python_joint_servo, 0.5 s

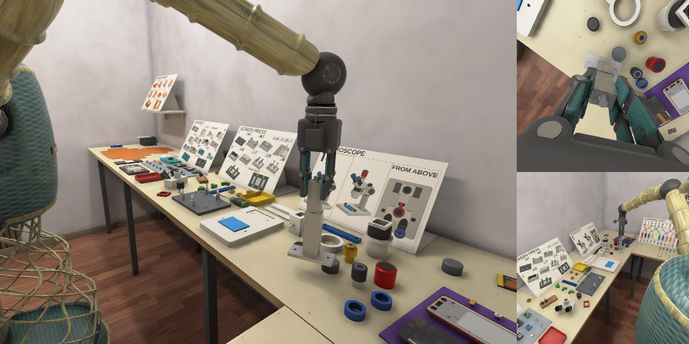R joints 138 35 -3 71 -26 -63 125, 807 -648 215, 1 0 -100, 64 -76 1, 30. Torso joints 552. Base. Camera 461 -1110 393, 40 88 -25, 91 -41 2
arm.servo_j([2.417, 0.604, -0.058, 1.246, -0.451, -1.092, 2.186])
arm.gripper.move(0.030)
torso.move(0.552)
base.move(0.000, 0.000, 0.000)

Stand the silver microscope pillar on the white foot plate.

arm.servo_j([2.468, 0.634, 0.117, 1.346, -0.626, -1.126, 1.679])
arm.gripper.move(0.016)
